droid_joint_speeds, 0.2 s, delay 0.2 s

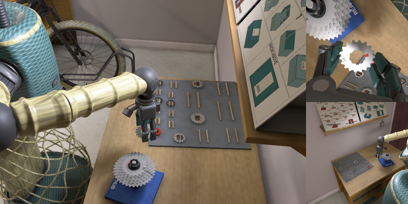R joints 134 47 50 119 113 72 33, 630 -209 179, 1 1 -100, -42 91 0, 72. Torso joints 612. Camera 766 -997 1044, -10 73 -67, 99 15 1

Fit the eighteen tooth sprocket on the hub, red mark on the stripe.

[0.10, 0.46, -0.11, 0.03, -0.18, 0.22, -1.04, 0.44, 0.000]
